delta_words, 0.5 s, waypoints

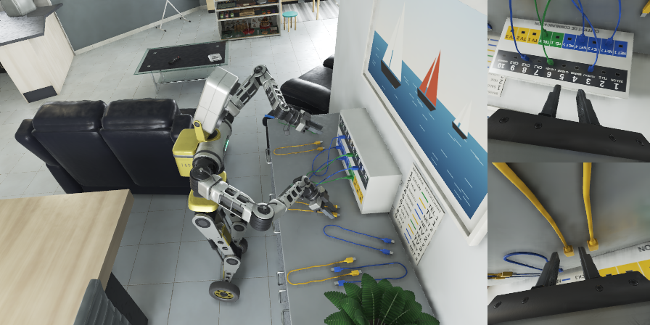R 289 1153 891, 65 72 -25, 36 0 93, 36. L 274 913 1200, 86 50 -13, 16 -1 99, 30. Base. Camera 2114, -7 67 74, 99 10 0

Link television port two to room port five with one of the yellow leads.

R down 3 close 35 L right 0 B500500500
